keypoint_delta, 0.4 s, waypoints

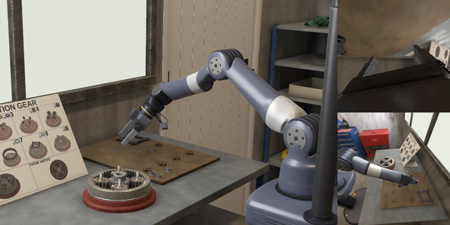R -155 595 1918, -65 75 -10, 15 -1 -99, 106. Base. Camera 673, 1 25 97, 100 -2 0

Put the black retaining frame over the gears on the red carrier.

R501504569564498571444499581 B500500500
